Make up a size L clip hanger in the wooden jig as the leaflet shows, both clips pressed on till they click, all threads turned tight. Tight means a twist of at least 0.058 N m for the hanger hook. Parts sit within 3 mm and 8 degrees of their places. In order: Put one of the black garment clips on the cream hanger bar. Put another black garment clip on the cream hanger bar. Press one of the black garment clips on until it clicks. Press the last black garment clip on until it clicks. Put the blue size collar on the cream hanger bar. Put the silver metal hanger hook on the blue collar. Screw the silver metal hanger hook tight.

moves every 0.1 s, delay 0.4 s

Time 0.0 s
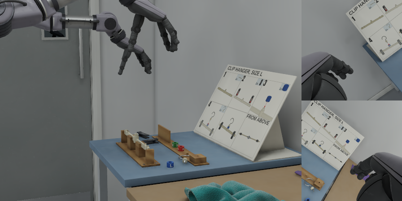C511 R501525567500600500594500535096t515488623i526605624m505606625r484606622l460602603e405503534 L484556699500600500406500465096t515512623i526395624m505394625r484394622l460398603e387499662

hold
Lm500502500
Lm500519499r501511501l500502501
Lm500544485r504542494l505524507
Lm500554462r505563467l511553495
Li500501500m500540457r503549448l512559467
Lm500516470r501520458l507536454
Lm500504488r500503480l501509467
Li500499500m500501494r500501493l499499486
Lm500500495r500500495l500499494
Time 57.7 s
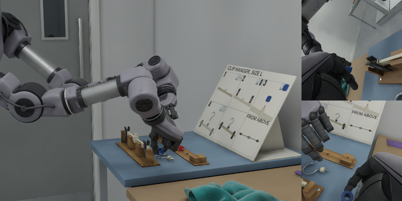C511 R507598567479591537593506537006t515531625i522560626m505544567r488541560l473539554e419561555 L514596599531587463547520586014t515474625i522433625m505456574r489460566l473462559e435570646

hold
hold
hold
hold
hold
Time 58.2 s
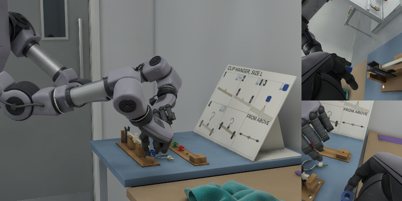C511 R502598564482591538596506529006t515531625i522560626m505544567r488541560l473539554e412561561 L512596594528587460554520582014t515474625i522433625m505456574r489460566l473462559e438570650

L502508511494505494500
L504517522489510489500
L504524524489509490500
L503523516492506493500
L502514506495503496500
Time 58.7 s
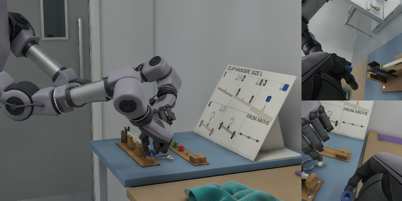C511 R502598563482591538595507529006t515531625i522560626m505544567r488541560l473539554e412561560 L512597595529585456557521579014t515474625i522433625m505456574r489460566l473462559e438571652

hold
hold
hold
hold
L501505499500501500500
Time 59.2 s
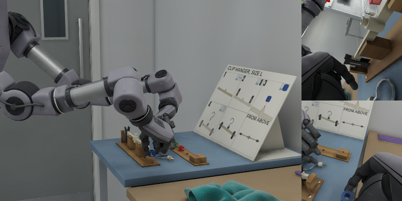C511 R502598564482591538595507529006t515531625i522560626m505544567r488541560l473539554e412561560 L514605602534575443567523570014t515474625i522433625m505456574r489460566l473462559e438572660

L501510498500502500500
L502513497500502500500
L502514497
L502513497
L501510498
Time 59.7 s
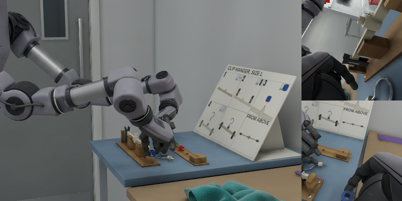C511 R502598564482591538595507529006t515531625i522560626m505544567r488541560l473539554e412561560 L514607602533575443568523570014t515474625i522433625m505456574r489460566l473462559e439571659

L501506499
L501504500
hold
hold
hold
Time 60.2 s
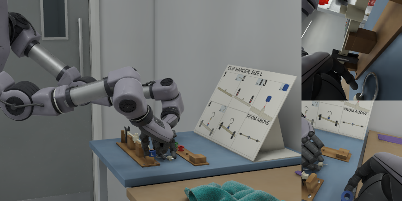C511 R502598564482591538595507529006t515531625i522560626m505544567r488541560l473539554e412561560 L515612601532575442569523569014t515473624i522433625m505456574r489460566l473462559e440569658

Lt501498500i500503500
Rt501507498 Lt501496500i500504500
Li500504500
Ri499493498 Lt501496500i500504500
Lt501496500i500504500
Li500505500
Lt501501500i500503500
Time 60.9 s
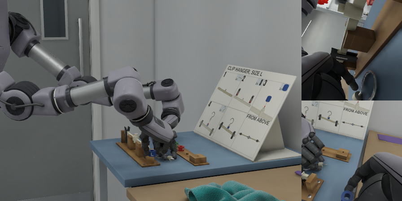C511 R502598564482591538595507529006t515531625i522561626m505544567r488541560l473539554e412561560 L515613601533575443569523569008t514470624i522436625m505456574r489460566l473462559e441569657

Lt501497499i500504498r500500499
Lt501492498i499507497m500500497r500500497l500500498
Lt502488497i499510496
R499499498 L499491500500499501500t502492498i500506498m500500497r500500497l500500497
R498497496 L497474499501498504500t502497499i500503499m500500497r500500497
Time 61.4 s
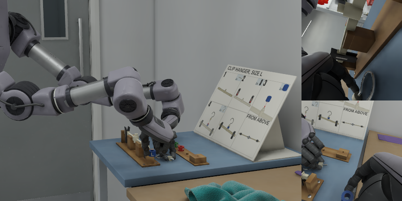C511 R502598564482591538595507529006t515531624i522561626m505544567r488541560l473539554e412561560 L515613600532575442569523569004t514467624i522440626m505456574r489460566l473462559e441569657

R498494493499501499500 L496463495503494511500m500500497r500500497l500500498
R498492491499501498500 L496463488505488521500m500500497r500499497l500499498
R497491488499501498500 L496468482507483528500t501495499i500505499m500500497
R496490487499501498500 L495474479508482530500t501493498i500506498r500499498l500499498
R496489486499502498500 L494477479507481530500t501492498i499507498m500500497r500499498l500499498
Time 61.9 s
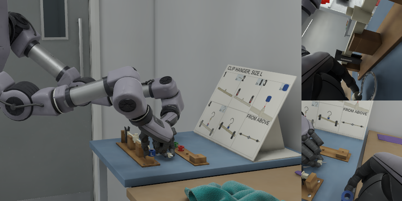C511 R502598563482591538595507529006t515531624i522561626m505544567r488541560l473539554e411561560 L514606600531577444566525571003t514467624i522441625m505456570r489460562l473463556e440570658

R496489486499502499500 L494479478507480530500t501491497i499508497r500499498
R496489486499501499500 L495480478507480530500t502490497i499509497m500499498r500499498l500499498
R497488486498501498500 L495481477506479530500m500499498
R497489486498501498500 L495481476506479530500l500499499
R496491487499501499500 L495483477505479529500
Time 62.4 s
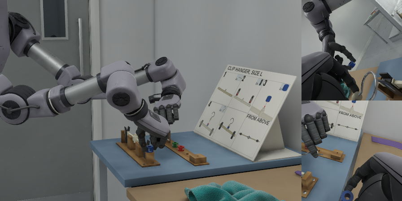C511 R500592556487592537597503526006t515531624i522561626m505544567r488541560l473539554e410564557 L510592592502592460524538589003t514466624i522441625m505456565r488458558l473461553e441566649

R497492489499501499500 L496483476505478529500t502492498i499508497
R497493491499501499500 L497485476505478528500t502491498i499509497
R498494493500501499500 L498489476504479527500t502491497
R498496494500501499500 L498497479503481524500t502489497i499510497r500500499
R499496495 L499500485502485518500
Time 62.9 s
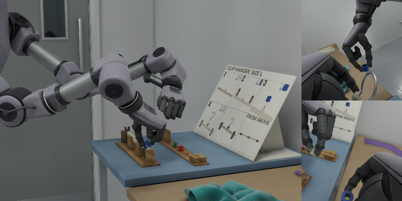C511 R499587550490593535597502524006t515531624i522561626m505544567r488541560l473539554e409564554 L507583581470588464476529593003t514466624i521441625m505455563r488457556l472460551e442561642

L500501493t502493498i499507497
Rt502507498r500500499 L500500498501498502500t503496499i500505498m500500501r500500501
L500500500m500500502r500501502l500501501
Lt502496499m500501503r500501503l500501502
Lt501495499 B497502502
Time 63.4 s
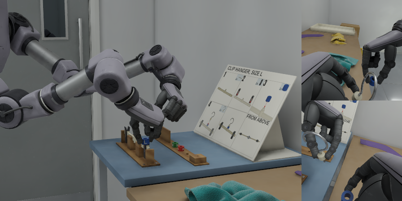C511 R497584545492594534597500523006t515531624i522561626m505544567r488541560l473539554e408565552 L505578569447571454437502577002t513465624i521441626m505455563r488457555l472460551e440559635

B490510508
R499501502 B479520517
B468530525
B459536530
B456540532
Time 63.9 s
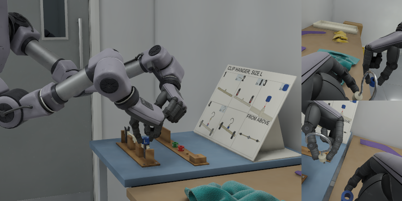C511 R498584546492594534597500523006t515531624i522561626m505544567r488541559l473539554e408565555 L504578570447571454436501577003t515467624i522441625m505456566r488458558l472461553e439559638

B457539531
B462534528
B471526522
B481518515
hold
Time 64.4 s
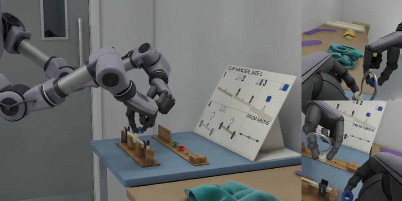C511 R492584580489594533595500531006t515531624i522561626m505544567r488541559l473539554e402565578 L497578603451572450430501571003t515467624i522441625m505456566r488458559l472461553e427559663

hold
hold
hold
hold
hold
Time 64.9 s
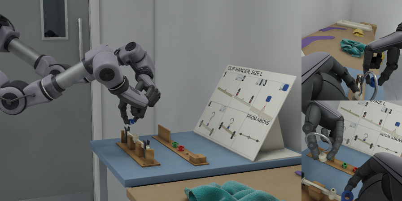C511 R485585607487594532593500538006t515531624i522561626m505544567r488541559l473539554e396565598 L488579630455572447425501566003t515467624i522441625m505456566r488458559l472461553e414559685

hold
hold
hold
R501501503 L501502502500499501500
R505506517502497503500 L509512509500493509500t500495498i500504499m500500501r500500501l500500501
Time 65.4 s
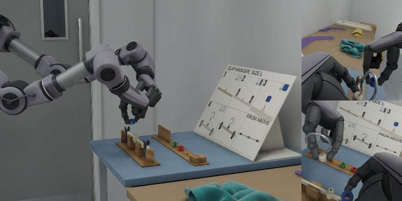C511 R486584605487594532593500538006t515531624i522561626m505544567r488541559l473539554e396565597 L489578629455572447425501566003t515467624i522441625m505456566r488458559l472461553e415559684

R509512531503495507500 L517524516499487516500
R509519532503495507500 L520528520499485519500
R507522524502496504500t503508498i499491497m500500499 L517525518500486517500t501494499i500506498
R502518511501498502500t503509498i499490497m500501498r500501499l500500499 L509514510500491510500t501493499i499507498m500500499r500500499l500500499
R500508503t503510497i499489496r500501498l500501498 Lt501492498i499508497m500499498r500500498l500500498
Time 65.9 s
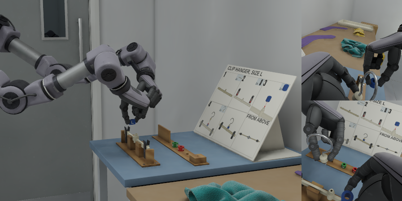C511 R487586609483593534591502540006t515531624i522561626m505544567r488541559l473539554e399561600 L491582631452567444421495561003t514466624i522440625m505456567r488458559l472461554e417557687

Rt502509498i499490497m500501498 L500501500t502493498i500507498m500499497
Rt501507499i499493498m500500499 Lt502496499i500505499m500500499
Rm500499500r500500501l500499501 Lm500500501r500500501l500500501
Rm500499501
Rm500500502 L500500499
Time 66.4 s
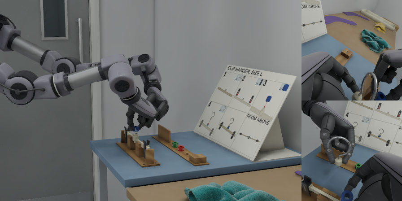C511 R489594618476590535589507545006t516531624i522560626m505545566r488542558l472539553e401558602 L497589637450557435415479548002t513466624i522441625m505456566r488458558l472461553e420553690

hold
R501501500
R501502499499500499500
R501503499
R500504500499500500500
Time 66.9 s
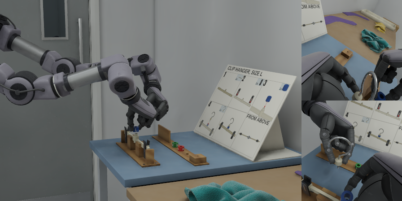C511 R489594618476591535589507545006t516531625i522560626m505544566r488542558l473539553e401558602 L497589637450557435415479548003t514466624i522440626m505455566r488458559l472461553e420553690

R500503500
R501503500
R500503500
R500503500
R500503500
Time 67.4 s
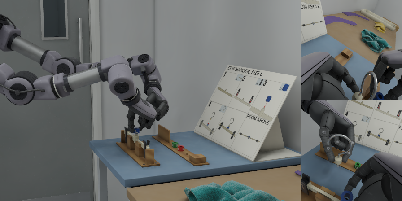C511 R489595618477591534589506544007t516531625i522560626m505544567r488542558l473539553e401558602 L497589636450557435415479548003t514466624i522440626m505455566r488458559l472461553e420553690

hold
hold
hold
R500502500501500504500
R500503500501500507500
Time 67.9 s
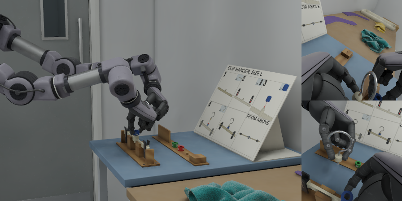C511 R489597618476591534589507544007t516531625i522560626m505544567r488542558l473539553e401558602 L497589636450557435415479548003t514466624i522440626m505455566r488458559l472461553e420553690

hold
R501500499500500502500
hold
R500500500
hold
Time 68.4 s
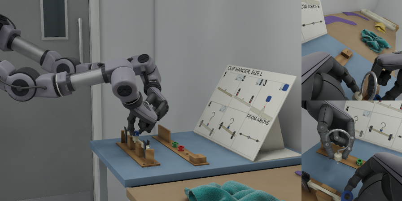C511 R489597618471589535589512545007t516531625i522560626m505544567r488542558l473539553e403554601 L497589636450557435415479548003t514466624i522440626m505455566r488458559l472461553e420553690

Rt501505498i500495498r500500501
Rt500502500i500498500
Rt500499500i500501500r500500499
Rr500500499
Rt500499500i500501500
Rt500499500i500501500
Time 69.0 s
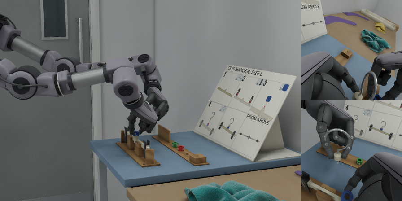C511 R489597618470589535589512545007t516531625i522561626m505544567r488542559l473539553e403554601 L497589636450557435415479548003t514466624i522440626m505455566r488458559l472461553e420553690

Rt500497500i500503500
Rt500495500i500506500m500500502r500499502l500499502
Rt500497499i500505499m500499505r500499505l500499504
Ri500502499m500499505r500499505l500499504
Rm500500504r500499505l500500504
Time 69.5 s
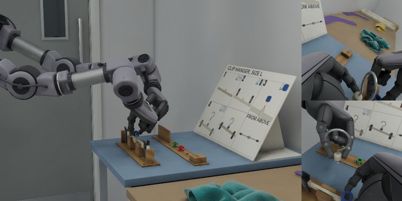C511 R489597618470589535589512545010t515529625i522563626m505544567r488542558l473539553e403554601 L497589636450557435415479548003t514466624i522440626m505455566r488458559l472461553e420553690

Rm500500503
R500497499
R502482495500499498500r500500501
R503467489499496494500
R501464477497490486500
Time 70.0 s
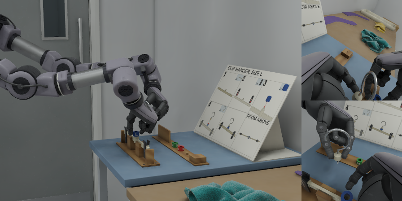C511 R489597618470589535589512545015t515525624i522567625m505544573r489540565l473538558e403554601 L497589636450557435415479548003t514466624i522440626m505455566r488458559l472461553e420553690

R495473467494484478500 L499500496
R489481463491480474500 L490499480
R487487466490480474500 L482499465
R488491473492484479500 L480503462t502495499i500506498m500501501
R490495482494488486500 L484507469t502496499
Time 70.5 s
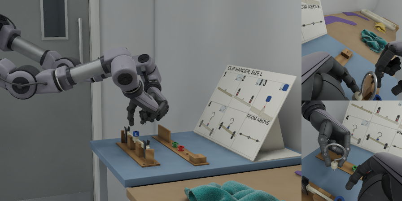C511 R490586611480594529585501553015t515526624i522567625m505543574r489540566l473538559e402556597 L497589637450557435415479548003t514466624i522440626m505455566r488458559l472461553e420553690

R495498492496494493500 L492506484i500505498
R499499498 L498502495
R501500500500500500500
hold
Rt500497500i500503500
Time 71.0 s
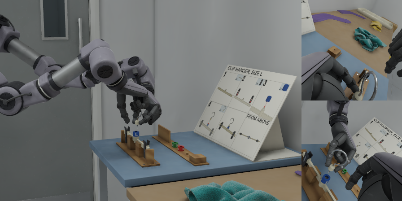C511 R485580596510598514563483576015t515525624i522567625m505543574r489540566l473538559e395565590 L489591621450557435415479548003t515466624i521441626m505456567r488458559l472461553e413560680

Rt500494500i501506500 L500501500500499500500
Rt500491500i501509500 L500502500499498499500
Rt500490500i501510500 L500504500499498499500
Rt500489500i501511500 L500505500
Rt500489500i501511500 L500505500
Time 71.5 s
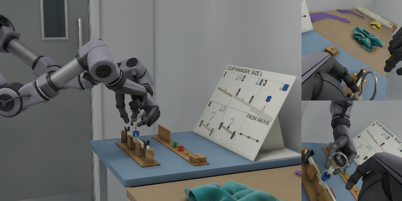C511 R486580596511598513563483576017t515524624i522569625m505543574r489540566l473538559e396565590 L489591621450557435415479548003t515467624i522441625m505456567r488458559l472461553e413560680

Rt500488500i501511500 L500505500
Rt500489500i501510500 L500505500
Rt500489500i501510500 L500504500
Rt500492500i501507500 L500502500
L500501500
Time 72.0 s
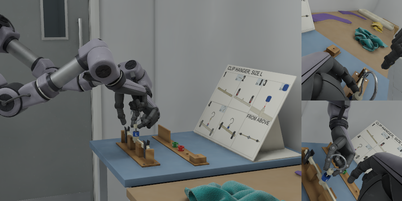C511 R486580596511598513563483576039t515510624i524584625m505543574r489540566l473538559e396565590 L489593621452557434413480546003t515467624i522441625m505456567r488458559l472461553e412562681

L500501500
Lt500495499r500500501
hold
hold
hold
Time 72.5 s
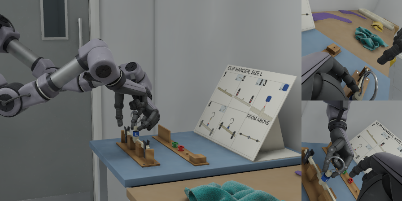C511 R486580596511598513563483576061t515494624i525598625m505543574r489540566l473538559e396565590 L489595621452557434413480546003t515467624i522441625m505456567r488458559l472461553e412562681

hold
L500501500
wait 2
Lt501496499i500503499
Lt500499500i500501500
Lt500501500i500499500
hold
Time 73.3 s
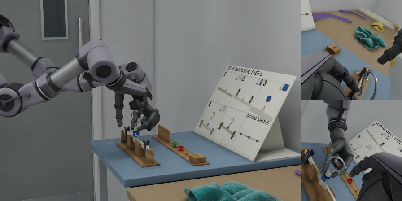C511 R486580596511598513563483576062t515494624i525598625m505543574r489540566l473538559e396565590 L489595621452557434413480546004t514467625i522440626m505456567r488458560l472461553e412562681

Lt500501500i500499500
Lt500501500i500499500
L500500500t500503500i500497500
Lt500504500i500497500
Lm500500503r500501503l500501503
Lm500500505r500501504l500501504
R500498501 L501500502t501500500i500499500m500500506r500501505l500501504
R499487507 L506498508l500501503
R497476515 L513498513500499500500l500501502
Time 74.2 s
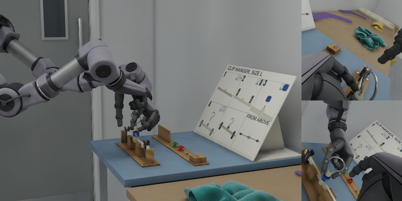C511 R486580596511598513563483576062t515494624i525598625m505543574r489540566l473538559e396565590 L489595621452557434413480546010t514471625i522437625m505456567r488458560l472461553e412562681

R494476528 L520503509498495500500m500500501
R491486537 L521510500497490501500l500500501
R491503530 L514513493497488501500m500500501r500501501
R494516516 L507512491497490501500
R498514505 L502508493498494500500
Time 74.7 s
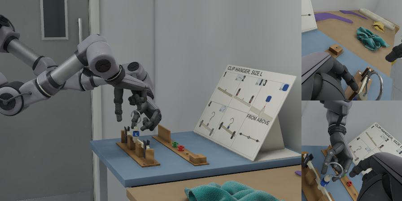C511 R485575599511598513563483576062t515494624i525598625m505543574r489540566l473538559e396564592 L492595623452557433413480546011t515472625i522436625m505456573r489459565l473462559e414559683

hold
hold
L501500500
hold
hold
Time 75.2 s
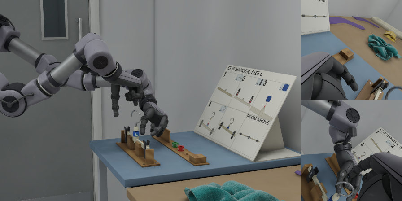C511 R482576611511599513563483576061t515494624i525598625m505543574r489540566l473538559e394568603 L498599621463553424407481533011t515472625i522436626m505456574r489460566l473462559e415558682

R502507498 L495500497
R504515496 L490499495
R503520495 L489500494
R502518494 L493500497
R502513491 L495501498
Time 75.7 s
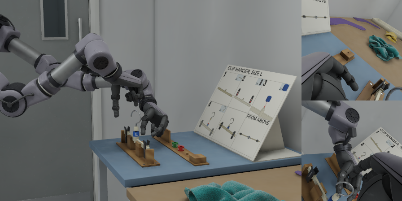C511 R482576611511598513563483576061t515494624i525598625m505543574r489540566l473538559e394568602 L499599621463553424407481532011t515472625i522436625m505456574r489460566l473462559e414559682

R501506486 Lt499504500
R496502484 L497502498
R491501485 Lt499507501
R486502490 Lt499507501
R483501495 Lt499508502
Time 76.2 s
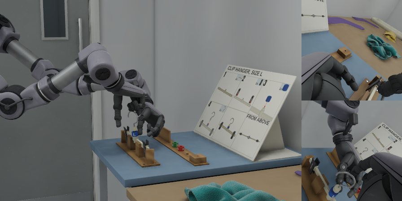C511 R484584608511598513563483576061t515494624i525598625m505543574r489540566l473538559e393569600 L495599620463553424407482532007t515468624i522436626m505456574r489460566l473462559e410563681

R482501502 Lt499509502
R484500508
R488501513 Lt499510502
R494501516 Lt499510502
R500501517 Lt499511502
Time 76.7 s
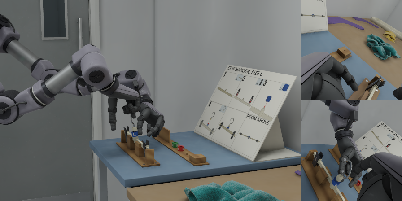C511 R479584602511598513563483576062t515494624i525599625m505543574r489540566l473538559e390573596 L495599619463553424407482532007t515468623i522436626m505456574r489460566l473462559e410564681

R505501516i500500501
R511500511 Lt499512502
R515500505 Lt499513502
R515501499
R514501494i500501499 Lt499513501
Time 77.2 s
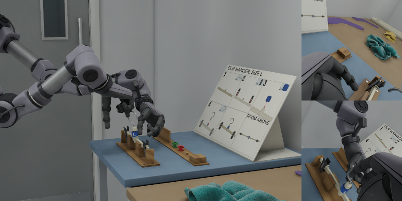C511 R475584609511598513563483576061t515494624i525597626m505543574r489540566l473538559e388575603 L495599619463553424407482532008t515469624i522436626m505456574r489460566l473462559e410563681

R510501488 Lt499514501
R505501484500500500500 Lt499514502
R498501483 Lt499514502
R492501484i500499500 Lt499514502
R486501488 Lt499515502
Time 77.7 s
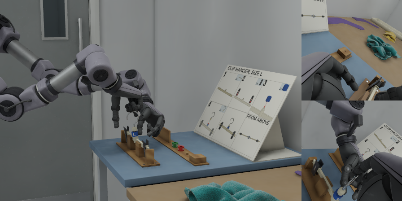C511 R483584610511598514563483576062t515494624i525598626m505543574r489540566l473538559e393570601 L495599619463553424407482532008t515469624i522436625m505456574r489460566l473462559e410563681

R483501492
R482501499i500499500
R482502505 Lt498515502
R486502512i500499500 Lt498515502
R490501515 Lt498516502
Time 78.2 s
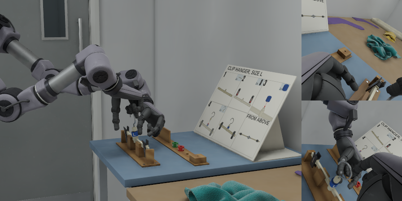C511 R482584603511598513563483576062t515494624i525599625m505543574r489540566l473538559e391571596 L496599619463553424407482532009t515470624i522436625m505456574r489460566l473462559e410563681

R497501517
R502501517
R507501514
R513500508i500501500
R515500502
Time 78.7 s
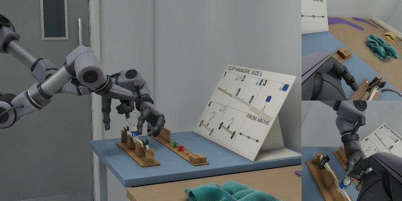C511 R475585606511598513563483576061t515494624i525598625m505543574r489540566l473538559e387576601 L496599619463553424407482532010t515471624i522436625m505456574r489460566l473462559e411563681

R514501496 Lt498517501
R511502490i500501500
R508501485
R501501483
R495501484i500500501
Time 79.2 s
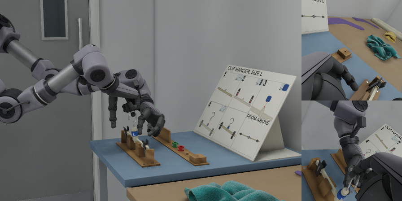C511 R480585611511598514563483576061t515494624i525598626m505543574r489540566l473538559e390572603 L496599619463553424407482532010t515471624i522436625m505456574r489460566l473462559e411563681

R488502486 Lt497517502
R484502491i500498501
R482501496
R481501502
R484501509i500498500
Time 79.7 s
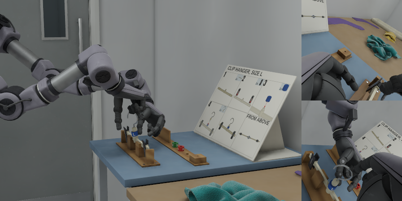C511 R483585604511598514562483576063t515494624i525601626m505543574r489540566l473538559e392571596 L496599619463553424407482532010t515471624i522436626m505456574r489460566l473462559e411563681

R488502514i500498499
R493502517
R499501517i500501499
R505501515 Lt498517501
R511501512
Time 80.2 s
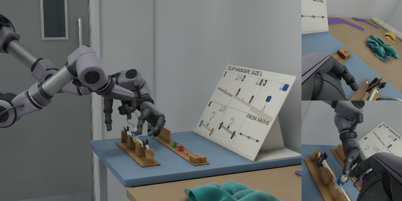C511 R476585604511598514563482576061t515494624i525597626m505543574r489540566l473538559e387576599 L496599619463553424407482532010t515471625i522436626m505456574r489460566l473462559e411563681

R514501505i500503500
R515501499
R513500492i500503499 Lt498518501
R510501488
R503502487 Lt498518501
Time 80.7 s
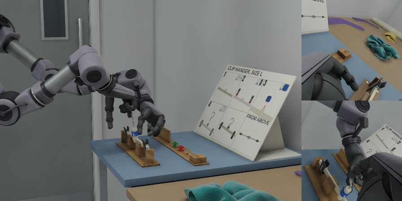C511 R478585611511598514563483576061t515494624i525596626m505543574r489540566l473538559e390573604 L496599619463553424407482532010t515471624i522436626m505456574r489460566l473462559e411563681

R497501490i500499501
R493501491
R492501490i500497501 Lt498518502
R491502492i500496501
R492502495
